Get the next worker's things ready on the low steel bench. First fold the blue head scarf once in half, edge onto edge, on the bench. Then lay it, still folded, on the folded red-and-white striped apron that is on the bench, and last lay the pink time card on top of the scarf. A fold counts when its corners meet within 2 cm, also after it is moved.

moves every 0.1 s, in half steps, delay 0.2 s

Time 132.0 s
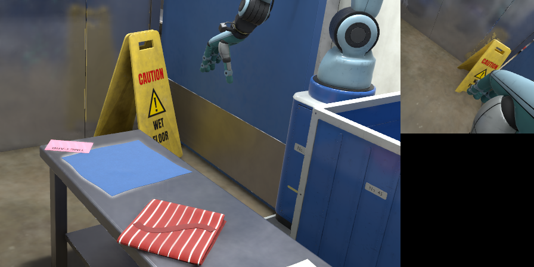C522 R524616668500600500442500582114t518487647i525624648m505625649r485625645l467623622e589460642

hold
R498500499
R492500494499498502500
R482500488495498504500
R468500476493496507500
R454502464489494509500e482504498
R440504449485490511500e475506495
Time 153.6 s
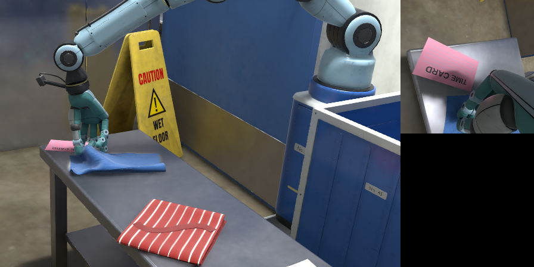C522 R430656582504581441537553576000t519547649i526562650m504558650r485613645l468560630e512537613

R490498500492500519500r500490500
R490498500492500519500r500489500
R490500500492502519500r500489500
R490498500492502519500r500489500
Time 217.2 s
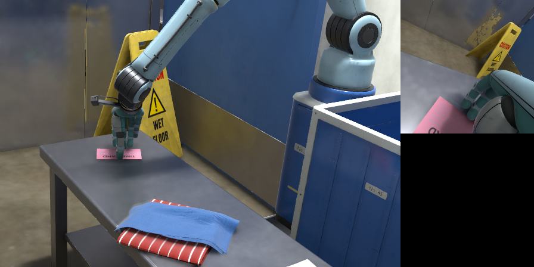C522 R454659602499600501479499598059t520503648i525586649m504574652r485572645l467606630e535525603

R525426442501502498500
R535428420501504498500
R543438401501508498500
R554456382498512499500
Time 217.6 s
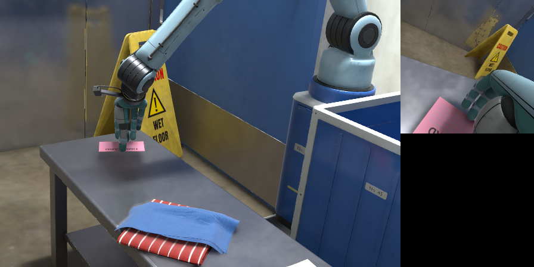C522 R458648594499600501480498598058t519504648i525586649m504574652r485572645l467606630e540517600

R560474366498516499500e531506434
R564488357498518499500
R567496352500520500500
R568498350500522500500
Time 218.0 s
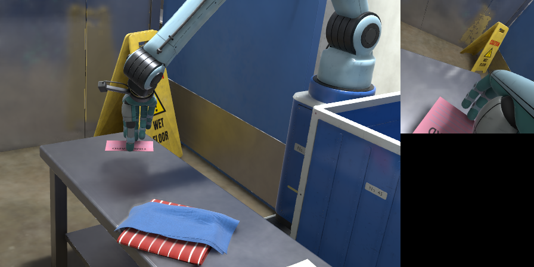C522 R467642575499600501488499599058t519504648i525586649m504574652r485572645l467606630e545516590

R567500349498522499500
R567498349498522499500
R567498349498522499500
R567498349499520497500
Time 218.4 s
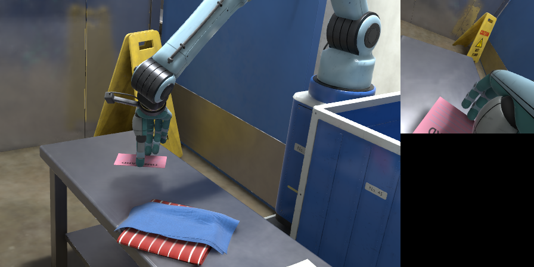C522 R476642554499600502498498600058t519504648i525586649m504574652r485572645l467606630e548519581

R567500349498520499500
R566502354498520499500
R564502357498520499500
R556510371498516499500
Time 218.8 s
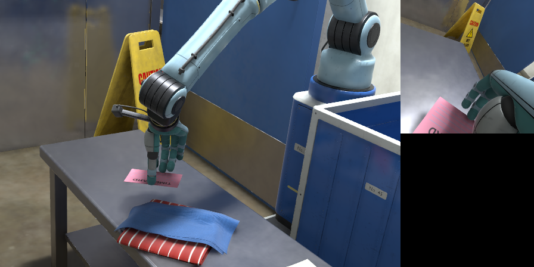C522 R487641531499600502509498600058t519504648i525586649m504574652r485572645l467606630e551526568

R547522392498512499500
R539534415
R531544429498504499500
R523544448
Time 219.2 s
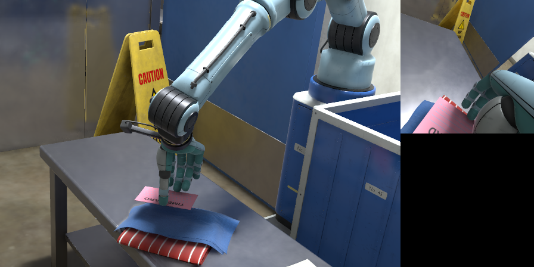C522 R496643511499600502518498598058t519504648i525586649m504574652r485572645l467606630e554535556

R515540464
R508534481
R503530492
R502524497
